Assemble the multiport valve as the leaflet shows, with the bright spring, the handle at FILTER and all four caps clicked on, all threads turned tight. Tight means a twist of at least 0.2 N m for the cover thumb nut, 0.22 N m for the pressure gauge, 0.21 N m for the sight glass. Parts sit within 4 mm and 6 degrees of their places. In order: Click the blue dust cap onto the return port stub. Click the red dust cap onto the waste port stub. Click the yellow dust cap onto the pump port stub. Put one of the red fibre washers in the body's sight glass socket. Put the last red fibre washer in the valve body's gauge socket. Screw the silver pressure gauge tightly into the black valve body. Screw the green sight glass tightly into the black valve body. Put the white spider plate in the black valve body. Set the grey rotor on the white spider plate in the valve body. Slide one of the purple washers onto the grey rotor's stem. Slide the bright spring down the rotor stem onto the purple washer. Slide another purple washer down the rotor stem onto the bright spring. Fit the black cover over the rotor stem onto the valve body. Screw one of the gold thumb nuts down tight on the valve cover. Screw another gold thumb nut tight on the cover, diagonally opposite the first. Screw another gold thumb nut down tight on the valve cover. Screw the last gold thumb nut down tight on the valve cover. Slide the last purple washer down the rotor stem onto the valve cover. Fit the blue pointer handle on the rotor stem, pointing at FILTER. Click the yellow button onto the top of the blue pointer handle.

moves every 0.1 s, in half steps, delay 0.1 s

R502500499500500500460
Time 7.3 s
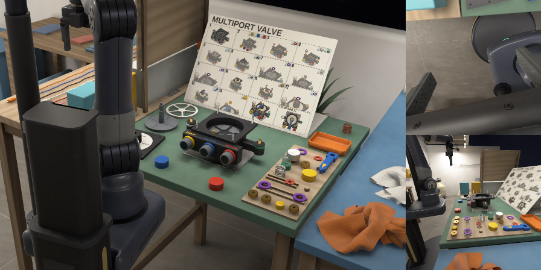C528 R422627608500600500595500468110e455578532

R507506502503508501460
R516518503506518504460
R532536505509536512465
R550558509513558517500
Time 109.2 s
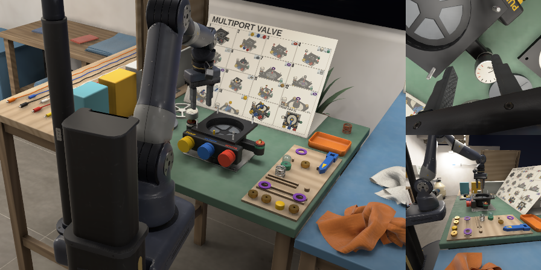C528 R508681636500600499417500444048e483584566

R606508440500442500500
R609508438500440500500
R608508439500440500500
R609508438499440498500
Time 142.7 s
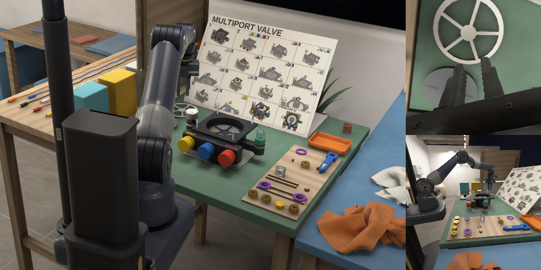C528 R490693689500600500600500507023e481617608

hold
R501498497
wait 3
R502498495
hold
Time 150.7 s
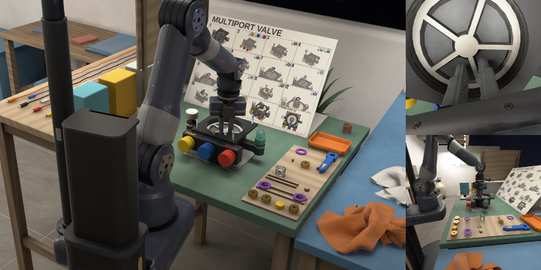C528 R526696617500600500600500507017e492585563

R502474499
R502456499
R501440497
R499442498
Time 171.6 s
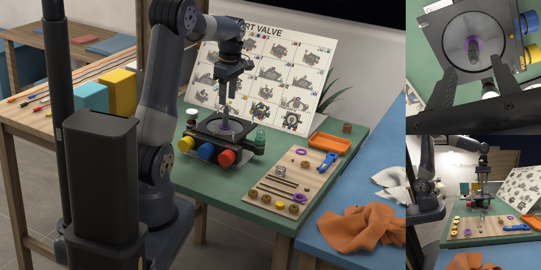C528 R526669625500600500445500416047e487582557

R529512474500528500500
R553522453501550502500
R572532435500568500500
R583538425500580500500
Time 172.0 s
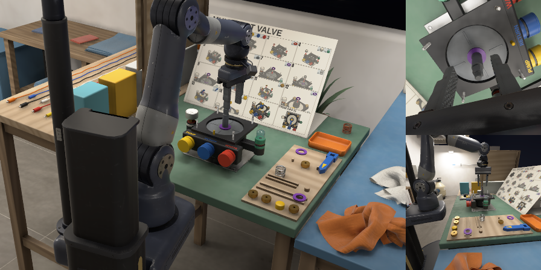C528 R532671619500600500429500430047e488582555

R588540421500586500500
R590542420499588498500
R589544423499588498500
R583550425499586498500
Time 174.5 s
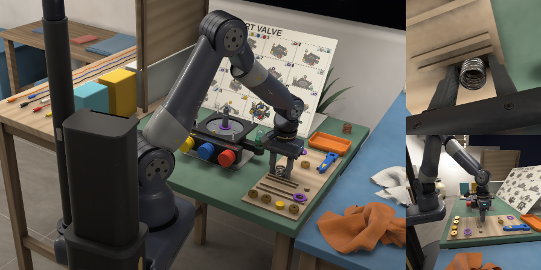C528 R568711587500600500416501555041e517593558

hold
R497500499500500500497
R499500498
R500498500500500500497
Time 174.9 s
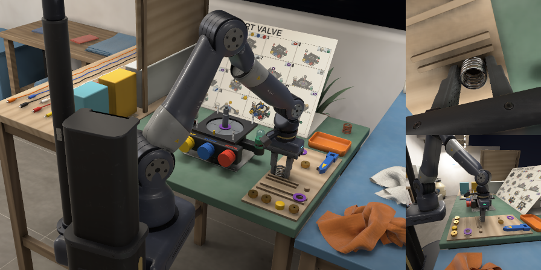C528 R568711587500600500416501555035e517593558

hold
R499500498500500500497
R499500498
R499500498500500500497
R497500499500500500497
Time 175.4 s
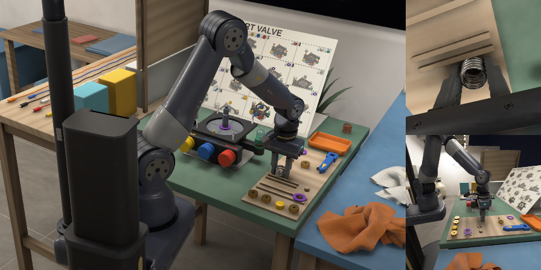C528 R568711587500600500416500555032e517593558

R497500499500500500497
R497500499500500500497
hold
R499498498500500500497
R499484498
R498464501500498500500
R495434504500496500500
R489410510500492500500
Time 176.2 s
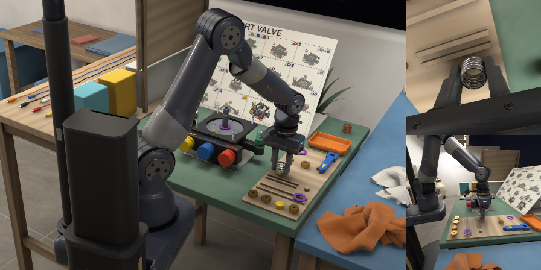C528 R567706587500600500416500554032e515591557

R474396522500484500500
R458394537500476500500
R442406551501470502500
R429420562501466502500
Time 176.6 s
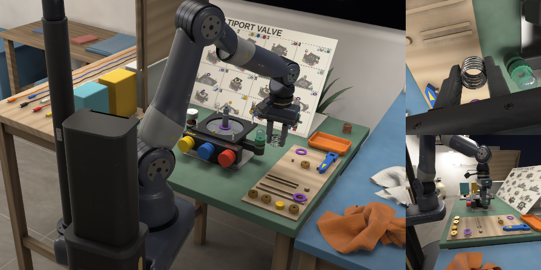C528 R561684593501600500409501542032e502585552

R420436572500464500500
R413448577500462500500
R411456577501462502500
R413460575501460502500
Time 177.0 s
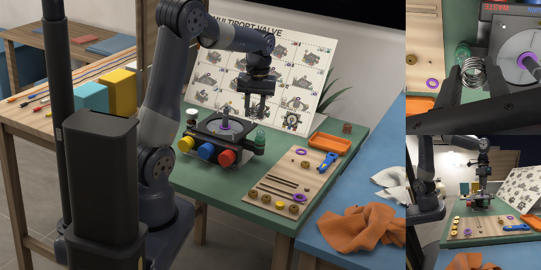C528 R543671609501600500401501516032e491581552

R421470568501462502500
R434484558501466502500
R456504542501476502500
R475518524500484500500
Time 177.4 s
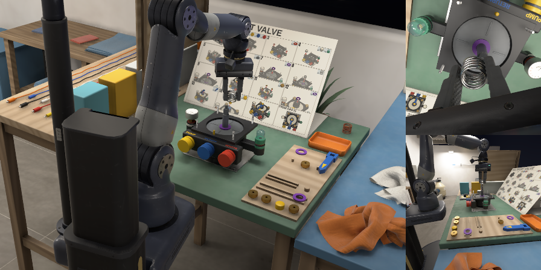C528 R528666623500600500401500489032e486581554

R488524509500492500500
R498520501
R499512498501498502500
hold
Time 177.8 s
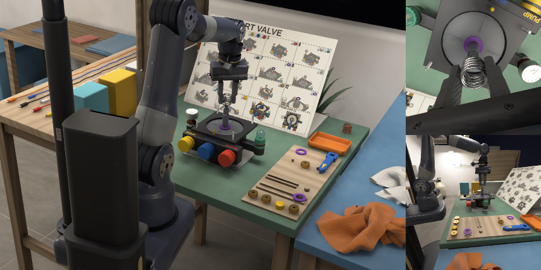C528 R526670625500600500401500484032e487582557

hold
hold
R502508499503502501500
R502516499505502502500
R500522500505500502500
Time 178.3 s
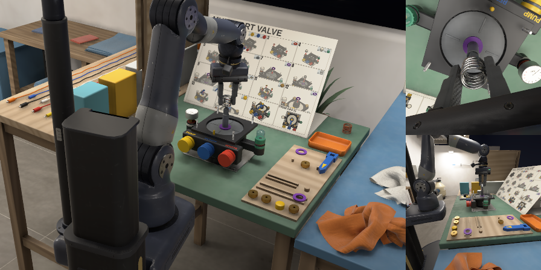C528 R526672625499600501401499484032e487582557

R500522500507500502500
R500520500505500502500
R500514500505500502500
R500510500
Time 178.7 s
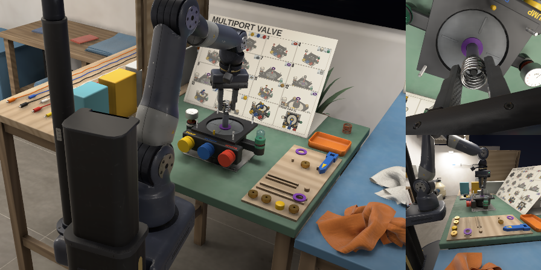C528 R526676625498600505401498484032e488582558

hold
R500504500
R500512500
R499524498
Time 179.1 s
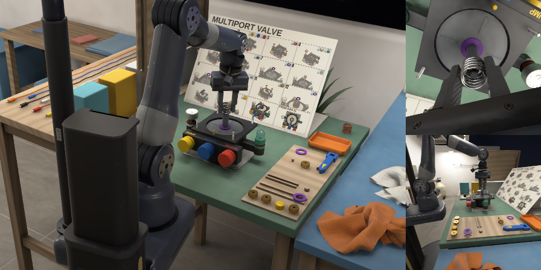C528 R526678625497600506401498484032e488582558

R499532498
R499538498
R499538498
R499530498
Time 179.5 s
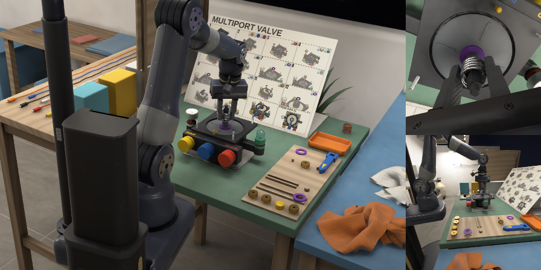C528 R526685625497600506401498484032e490583560

R502520499
R502510499
hold
hold
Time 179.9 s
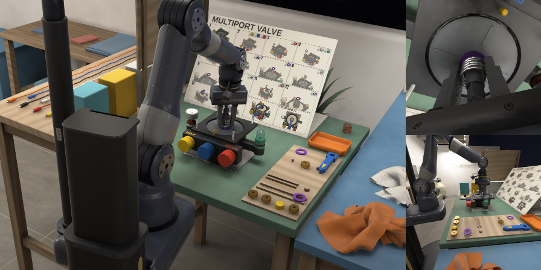C528 R526689625497600506401498484032e491584563

hold
R499498498500500500509
hold
hold
hold
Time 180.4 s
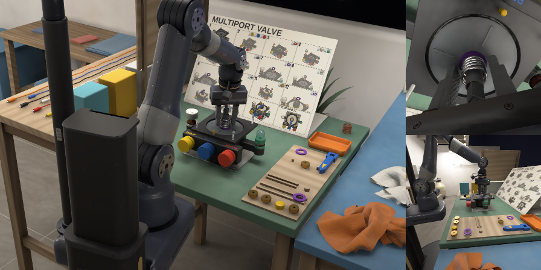C528 R526689625497600506401498484041e491584562

R500492500
R500478500
R501456497497500499500
R501434497494500496500
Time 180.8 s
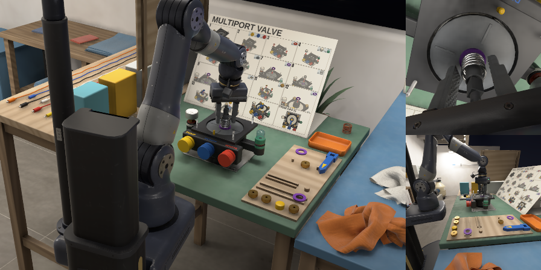C528 R526686625497600506401498484041e491584562

R501424497492500496500
R501432497493500498500
R501448497
R501466497497500499500
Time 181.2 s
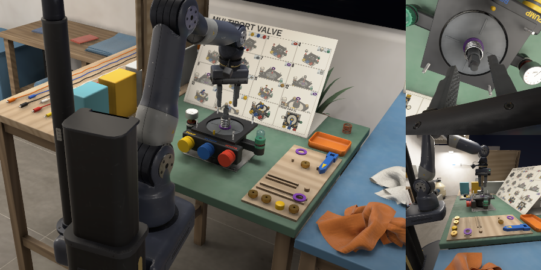C528 R526671625499600501401500484041e487582558

R501482497
hold
hold
hold
R513492500500500500514
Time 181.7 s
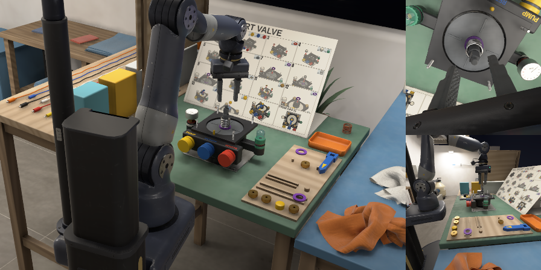C528 R526668625500600500401500484041e487582556

R530488500
R561502499500498500500
R589520499
R606532499500498500500
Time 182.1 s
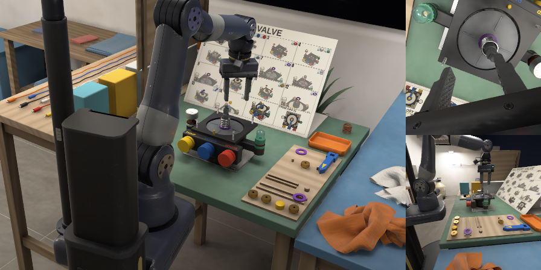C528 R536668625500600500401500483055e490583558

R611540500
R611544500499498498500
R613546499
R613548499501498497500
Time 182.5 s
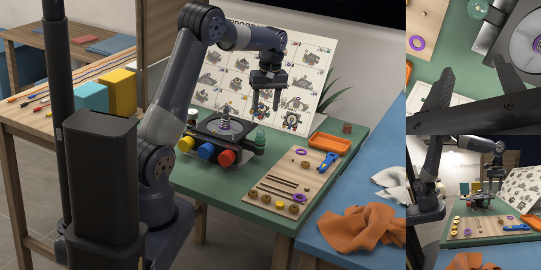C528 R560676625500600500402500482055e504590566

R609552500502498499500
R598556500500498500500
R585558500499498498500
R561556499501498497500
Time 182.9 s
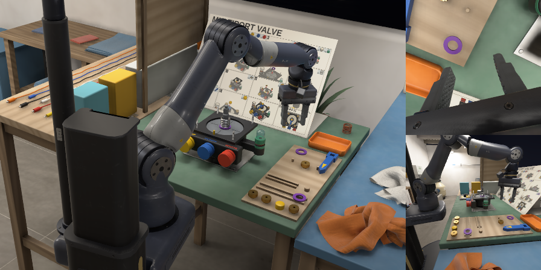C528 R583688624499600499402499480055e520602573

R540552498
R519536499
R506524500
R502510499
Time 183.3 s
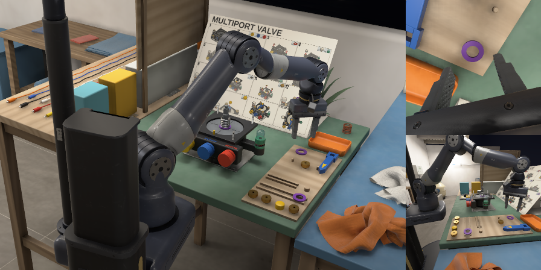C528 R591698624500600500402500480055e528610576

hold
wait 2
R497498499
R497500499500500500496
R497510499
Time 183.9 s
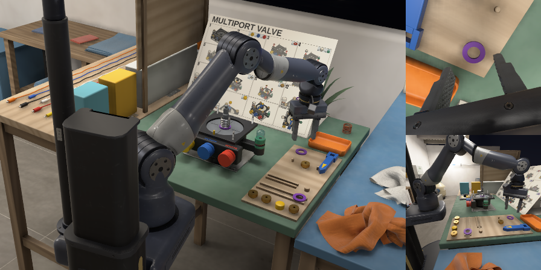C528 R591699624500600500402500480055e529611576

R499522498500498500497
R499534498
R499542498500500500500
R499540496
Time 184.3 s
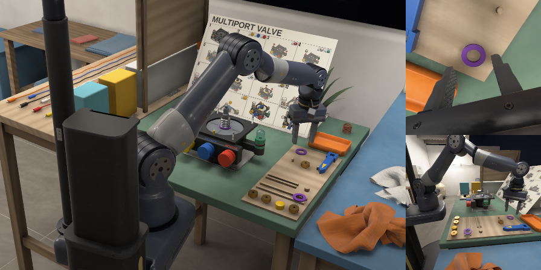C528 R591704625500600500402500479049e530613577

R499530498
R497520499
R497514499
hold
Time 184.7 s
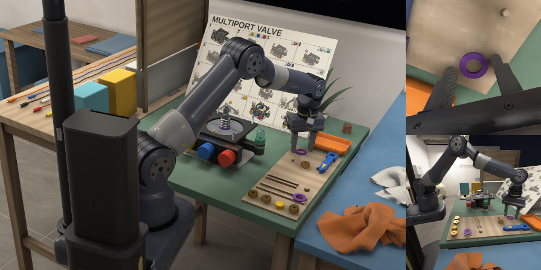C528 R591711624500600500402500479049e531615578

R499500498
R499498498500500500496
hold
R499498498500500500496
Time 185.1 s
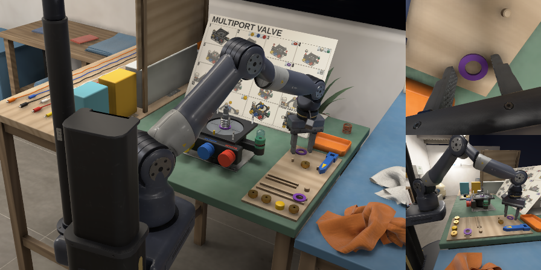C528 R591712624500600500402500479045e532616578

hold
R499498498500500500496
hold
R497500499500500500496
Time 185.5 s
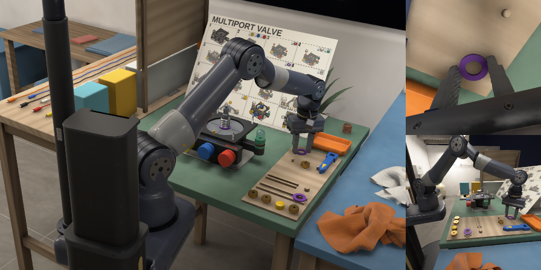C528 R591712624500600500402500479037e532616578

hold
R497498499500500500496
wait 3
R500482500
R497462499
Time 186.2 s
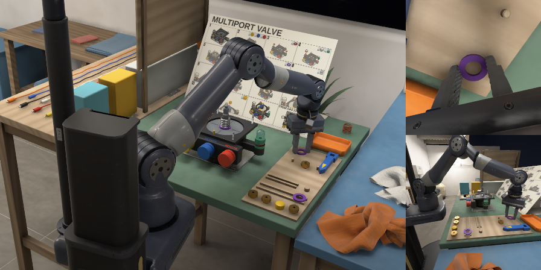C528 R591712624500600500402500479035e532616578

R480438499
R457420499
R429414498
R406418499
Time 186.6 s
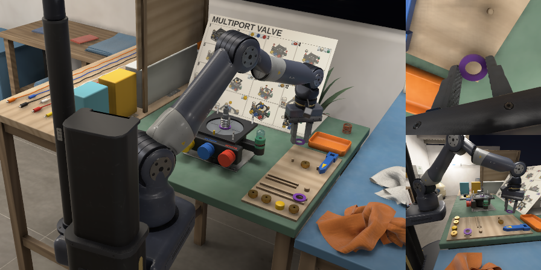C528 R586700624500600500402500479035e526609576

R396426500
R391432500
R389438498
R387438499
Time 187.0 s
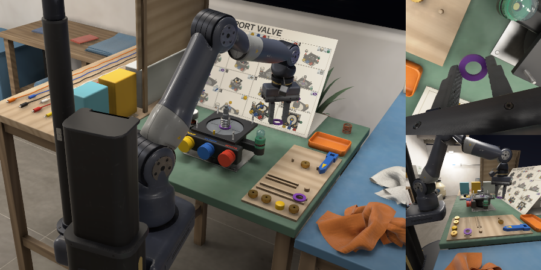C528 R565684625501600500402500479035e510594570

R387440501
R389442500
R397454499
R412468498
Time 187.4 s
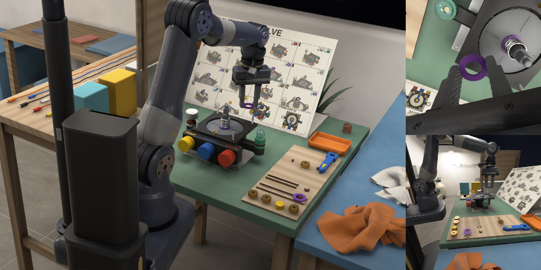C528 R540671625501600500402501479035e494585561

R440492499
R463512499
R485520499
R496520500
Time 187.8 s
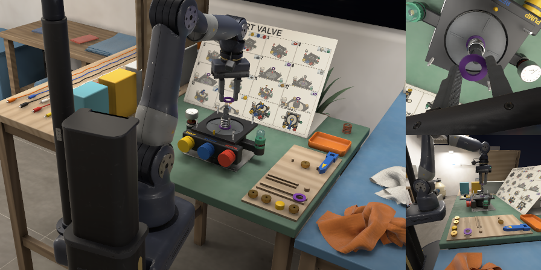C528 R526668625500600500402500479035e487582557

R500512500
hold
hold
R499508498
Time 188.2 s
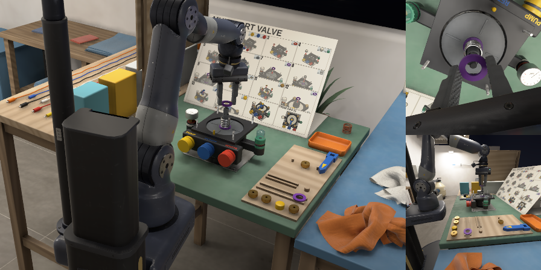C528 R526671625500600500402500479035e487582558

R499518498
R501524497
R502526499
R501524497
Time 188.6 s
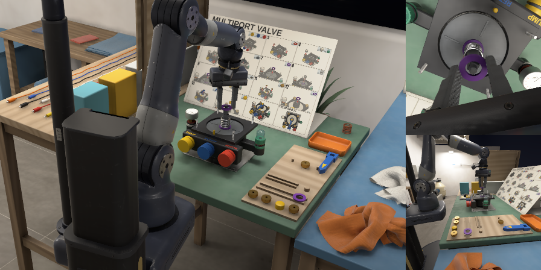C528 R526675625500600500402500479035e488582559

R499524498
R499522498
R500522500
R500518500
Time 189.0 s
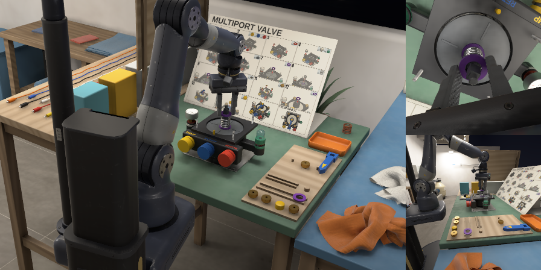C528 R526681625500600500402500479035e489583561

R500516500
R501508497
R501502497
hold
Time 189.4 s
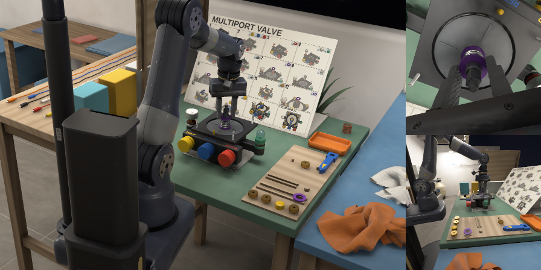C528 R526683625500600500402500479035e490584562

hold
R499500498500500500512
hold
hold
hold
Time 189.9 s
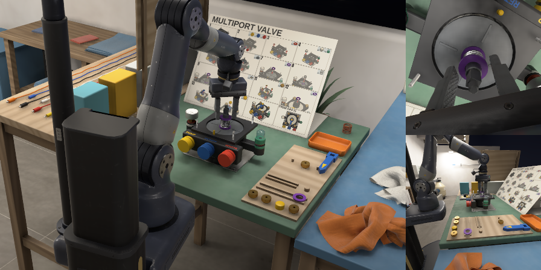C528 R526684625500600500402500479047e490584562

R500490500
R500474500
R502456499
R501442497
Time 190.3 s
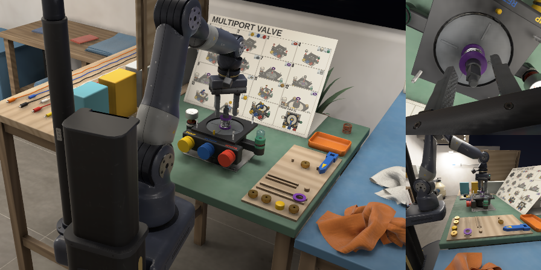C528 R526680625500600500402500479047e489583561

R499444498
R499460498
R500478500
hold
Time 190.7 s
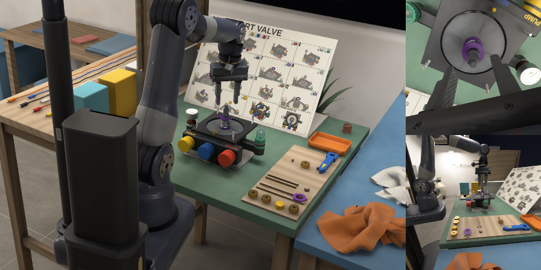C528 R526670625500600500402500479047e487582557

R502498499
hold
hold
R485492499502496499525
R467486502502490499500
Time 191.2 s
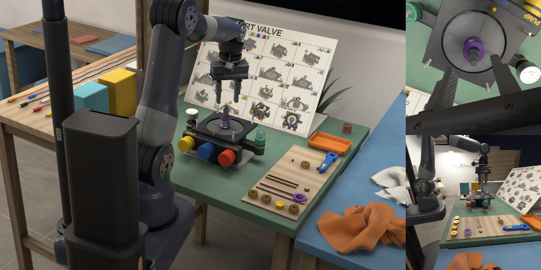C528 R526669625500600500402500479047e487582557

R433492503500484500500
R404508506498480501500
R386520508500478500500
R378526509500478500500
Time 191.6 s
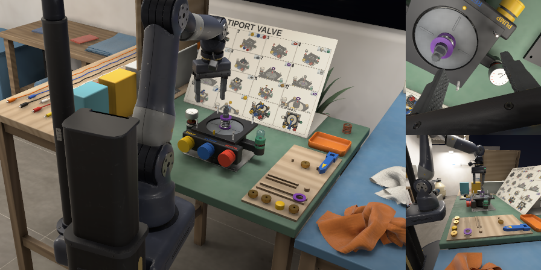C528 R509669626500600500406500467072e482580554

R377530507501478502500
R377532507501478502500
R379532506501480502500
R377534507501478502500
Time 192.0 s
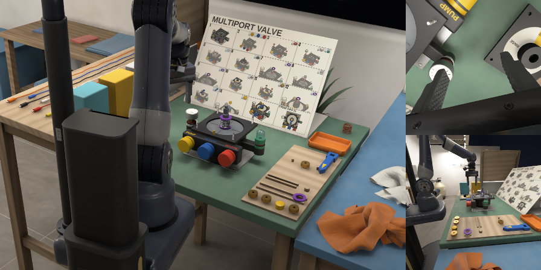C528 R483676628501600500413501452072e476580554

R381534508501478502500
R392536508501480502500
R413536507501484502500
R436534505501486502500
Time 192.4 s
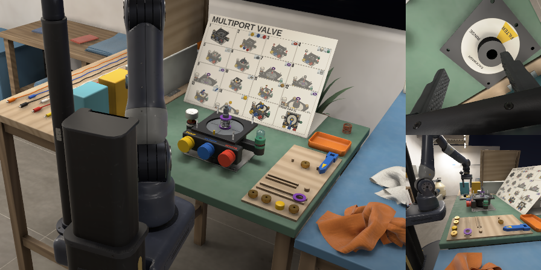C528 R458684631501600500421501438072e470581559

R460528502501490502500
R481522501501494502500
hold
hold
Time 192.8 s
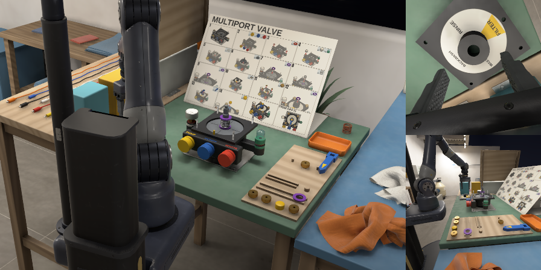C528 R451690631500600500425500433072e466583564

R502498499500500500500
hold
R501502497500500500495
R501514497
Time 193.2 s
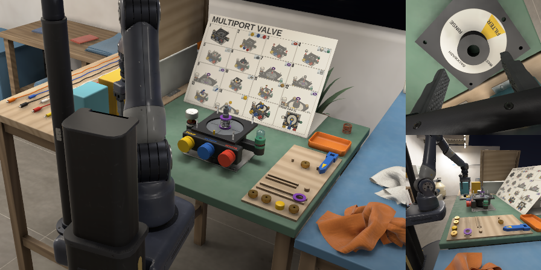C528 R451690631500600500425500433071e466583564

R502526499
R502540499
R501548497
R501552497
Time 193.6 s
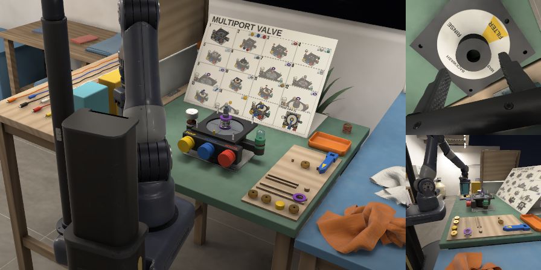C528 R451697631500600500425500433067e465585567

R502552499
R502548499
R501538497
R501526497
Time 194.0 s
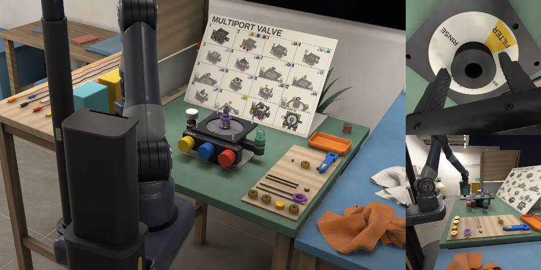C528 R451707631500600500425500433067e464588575

R501516497
R502508499
hold
hold
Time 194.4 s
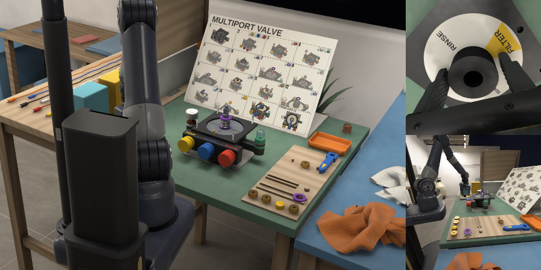C528 R451711631500600500425500433067e463589577

R501498497500500500460
R501498497500500500460
R499498498500500500460
R500500500500500500460
